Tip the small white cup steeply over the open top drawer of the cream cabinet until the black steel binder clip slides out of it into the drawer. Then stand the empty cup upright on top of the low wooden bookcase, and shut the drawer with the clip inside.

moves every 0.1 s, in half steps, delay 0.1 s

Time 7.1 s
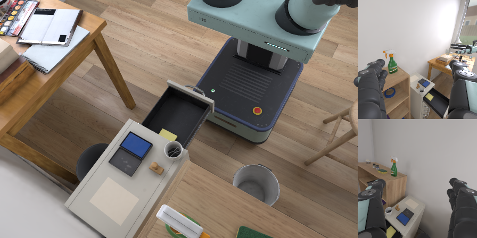C563 R428614405496507400401487503152t500408677i515590678m485590678e486553515 L567602337403507478477490597152t500592677i515409678m485409678e646555430

hold
L490510500501500494500t500496500i500504500m500504500
L476524497501502487500t500493500i500508500m500508500
L456542496501502477500t500490500i500510500m500510500
L439562496503502469500t500490500i500510500m500510500
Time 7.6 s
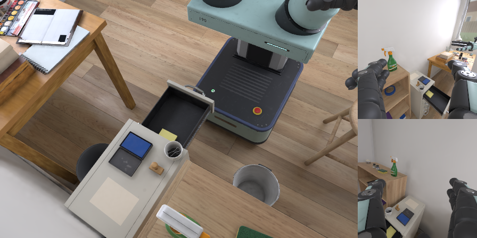C563 R428614405496507400401487503152t500408677i515590678m485590678e486553515 L562607337403515479477491597144t500585677i515418678m485418678e645554429

L427574497504504463500t500491500i500510500m500510500
L424580496504504461500t500493500i500510500m500510500
L427582497503502462500t500494500i500510500m500510500
L430586500502502464500t500494500i500511500m500511500
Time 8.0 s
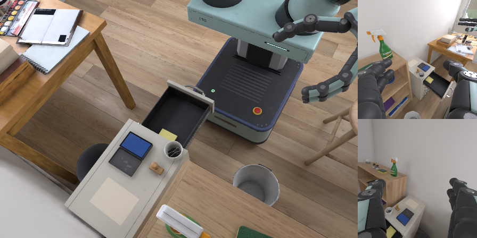C563 R428614405496507400401487503152t500408677i515590678m485590678e487553515 L547624336410541482478495597121t500574677i515430678m485430678e640554421

L432588501502502464500t500493500i500511500m500511500
L432590501502502467500t500493500i500504500m500504500
L435590501501500470500t500492500i500504500m500504500
L436592503502500472500t500492500i500503500m500503500
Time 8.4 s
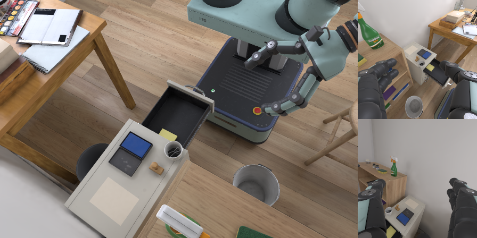C563 R428614405496507400401487503152t500408677i515590678m485590678e487553515 L533643336422561484479498598104t500565677i515439678m485439678e633554407

L439594503503500476500t500499500i500504500m500504500
L440596505502498479500t500489500i500513500m500513500
L443596505500496483500t500500499i500501500m500501500
L444596507500496486500t500499500
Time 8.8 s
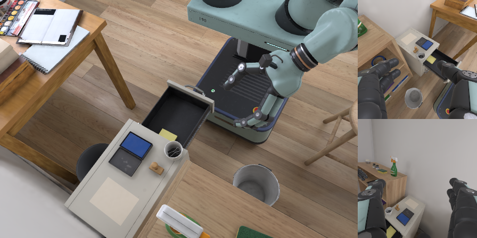C563 R428614405496507400401487503152t500408677i515590678m485590678e487553515 L522661337431571485479499598088t500558677i515447678m485447678e625556395

L452590509500496490500t500502500
L460576506499496496500
L469566504501494497500
L472562505
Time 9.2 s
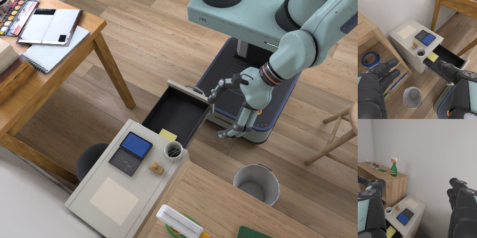C563 R428614405496507400401487503152t500408677i515590678m485590678e487553515 L512679338436575484476501597094t500559677i515443678m485443678e614563379

L471558508498496501500
L472556505498494504500e515576417
L473554504499494506500e501572428
L467562506498492508500e489580428
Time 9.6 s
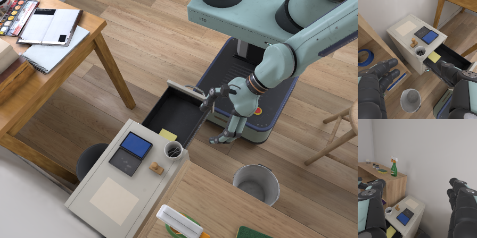C563 R428614405496507400401487503152t500408677i515590678m485590678e487553515 L506693340436575481472501596094t500559677i515443678m485443678e614580360

L461572507497490509500e481596423
L459580507496490512500e469604427
L457580508494490516500e457606435
L460576508494488519500e452602445
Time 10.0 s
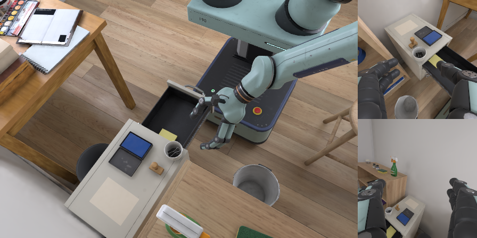C563 R428614405496507400401487503152t500408677i515590678m485590678e487553515 L498706341433570475466501594094t500559677i515443678m485443678e610595348

L467562508494490516500e465598456
L477546506496492512500
L490522502
hold
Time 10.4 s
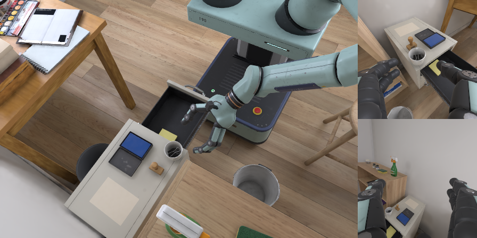C563 R428614405496507400401487503152t500408677i515590678m485590678e486553515 L492718342428562469460499592094t500559677i515443678m485443678e603614339

L500500500
hold
Lt500499500i500501500m500501500
L487510495t500495500i500504500m500504500
L471524486t500492500i500508500m500508500
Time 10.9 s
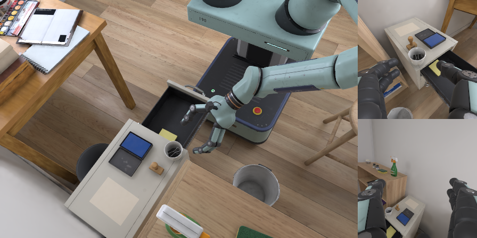C563 R428614405496507400401487503152t500408677i515590678m485590678e486553515 L491718341428562468460500592091t500558677i515444678m485444678e602617338

L457538481t500490500i500510500m500510500
L451544478t500490500i500511500m500511500
L446546479499502498500t500498500i500502500m500502500
L448544478t500488498i500510499m500510499
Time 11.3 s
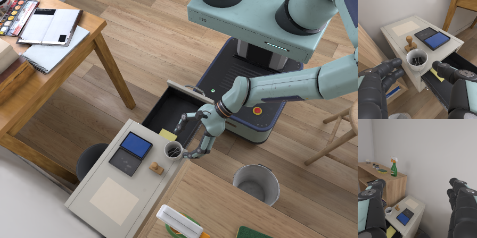C563 R428614405496507400401487503152t500408677i515590678m485590678e487553515 L481727337428562469460500592070t500547677i515455678m485455678e593625336

L459536482t500498500i500502500m500502500
L472524488t500494499i500506499m500506499
L485512493t500502500i500499500m500499500
hold
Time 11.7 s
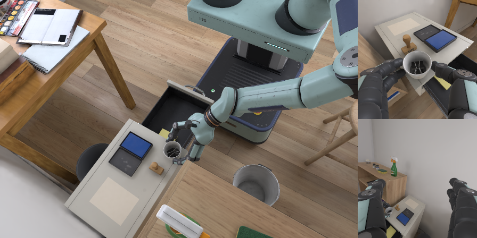C563 R428614405496507400401487503152t500408677i515590678m485590678e486553515 L474733334428562469461500592060t500542676i515459678m485459678e588630336

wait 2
L500500500
L501500497
L504500492
hold
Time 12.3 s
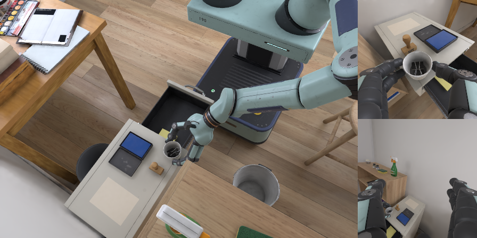C563 R428614405496507400401487503152t500408677i515590678m485590678e486553515 L474733334428562469461500592063t500544676i515458678m485458678e587631336

L497500507
L493500515
L500500500
L505500489
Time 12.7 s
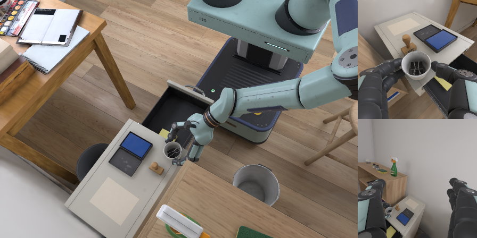C563 R428614405496507400401487503152t500408677i515590678m485590678e486553515 L474733335428562469461500592064t500544676i515457678m485458678e587631336

L500500500
L494500512
L500498500
L506500488
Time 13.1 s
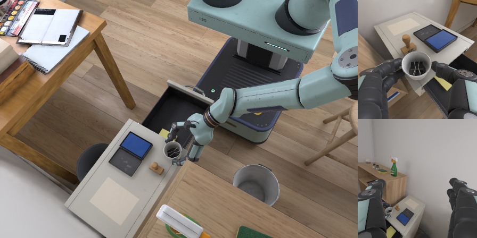C563 R428614405496507400401487503152t500408677i515590678m485590678e486553515 L474733335428562469461500592064t500544676i515457678m485458678e587631336

L500500500
L494500512
L500498500
L506500488
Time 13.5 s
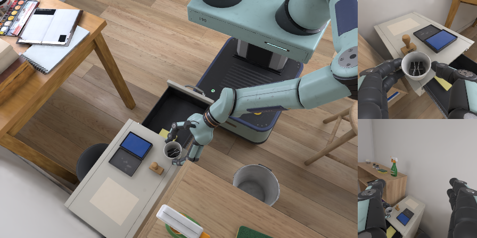C563 R428614405496507400401487503152t500408677i515590678m485590678e486553515 L473733335428562469461500592064t500544676i515457678m485458678e587630336

L500500500
L494500512
L500500500
L506500488
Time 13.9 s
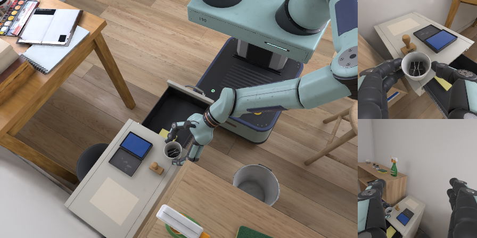C563 R428614405496507400401487503152t500408677i515590678m485590678e486553515 L473733335428562469461500592064t500544676i515457678m485458678e587631336

L501500502
L495500511
L500500500
L506500488
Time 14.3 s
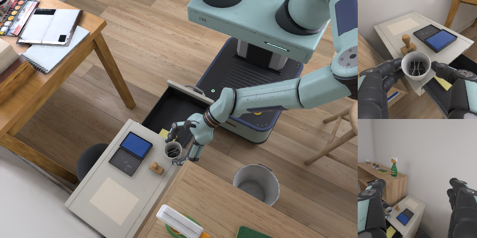C563 R428614405496507400401487503152t500408677i515590678m485590678e486553515 L474733335428562469461500592064t500544676i515457678m485458678e587631336

L500500500
L494498512
L500498500
L505500489
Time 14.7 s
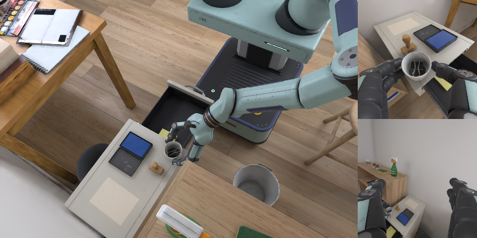C563 R428614405496507400401487503152t500408677i515590678m485590678e486553515 L474733335428562469461500592064t500544676i515457678m485458678e587630336

L500500500
L495500511
L500500500
L505500489
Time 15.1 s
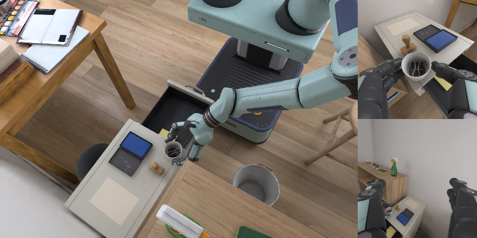C563 R428614405496507400401487503152t500408677i515590678m485590678e486553515 L474733335428562469461500592064t500544676i515457678m485458678e587630336

L500500500
L495500511
L500500500
L505500489
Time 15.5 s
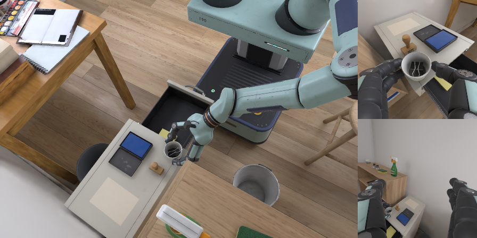C563 R428614405496507400401487503152t500408677i515590678m485590678e486553515 L474733335428562469461500592064t500544676i515457678m485458678e587630336

L500500500
L495498511
L500498500
L505500489
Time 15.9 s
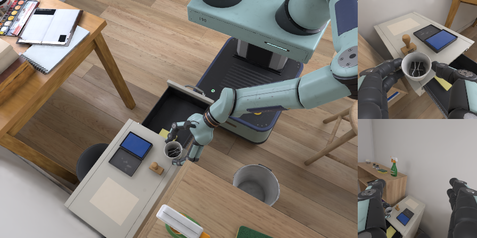C563 R428614405496507400401487503152t500408677i515590678m485590678e486553515 L474733335428562469461500592064t500544676i515457678m485458678e587630336

L500500500
L495500511
L500500500
L505500489
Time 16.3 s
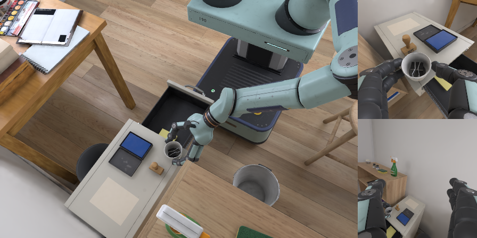C563 R428614405496507400401487503152t500408677i515590678m485590678e486553515 L474733335428562469461500592064t500544676i515457678m485458678e587630336

L500500500
L495500511
L500500500
L505500489
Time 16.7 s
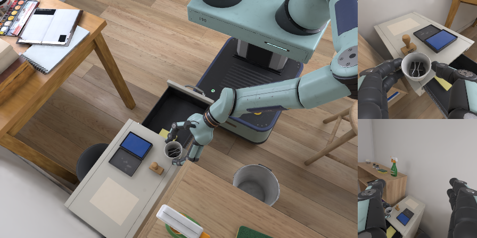C563 R428614405496507400401487503152t500408677i515590678m485590678e486553515 L474733335428562469461500592064t500544676i515457678m485458678e587630336

L501500502
L494498516
L493498515
hold
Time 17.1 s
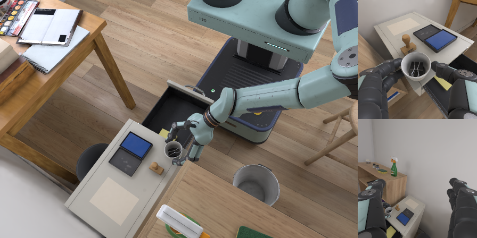C563 R428614405496507400401487503152t500408677i515590678m485590678e486553515 L473733335428562469461500592064t500544676i515457678m485458678e586630337

hold
hold
L506500488
L511502480
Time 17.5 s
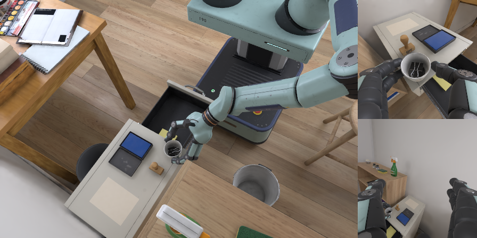C563 R428614405496507400401487503152t500408677i515590678m485590678e486553515 L473733335428562469461500592064t500544676i515457678m485458678e586630337

L503502493
L495500513
L497498507
L505500489
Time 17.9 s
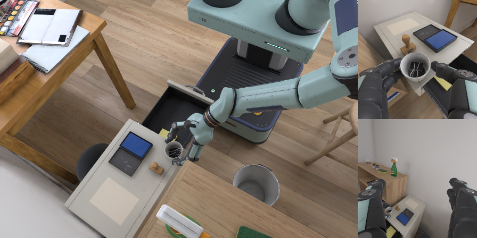C563 R428614405496507400401487503152t500408677i515590678m485590678e486553515 L474733335428562469461500592064t500544676i515457678m485458678e587630336

L503500493
L495500511
L496498505
L505500489
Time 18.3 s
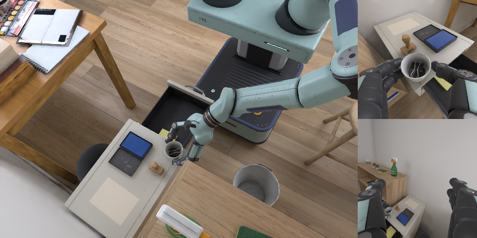C563 R428614405496507400401487503152t500408677i515590678m485590678e486553515 L473733335428562469461500592064t500544676i515457678m485458678e586630337

L504500495
L496500512
L496500505
L505500487
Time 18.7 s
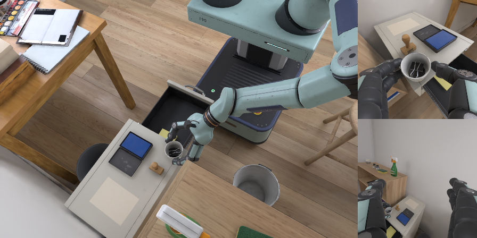C563 R428614405496507400401487503152t500408677i515590678m485590678e486553515 L474733335428562469461500592064t500544676i515457678m485458678e586630337

L506500488
L499500503
L496500508
hold
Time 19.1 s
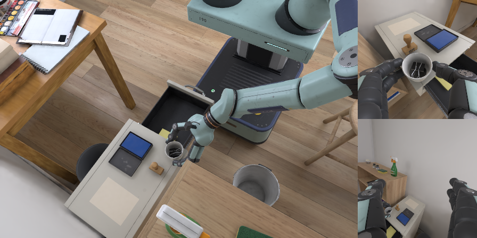C563 R428614405496507400401487503152t500408677i515590678m485590678e486553515 L474733334428562469461500592064t500544676i515457678m485458678e587630336

hold
Lt500499500i500502500m500501500
Lt500495500i500505500m500505500
hold
Lt500495500i500505500m500505500
Lt500496500i500505500m500505500
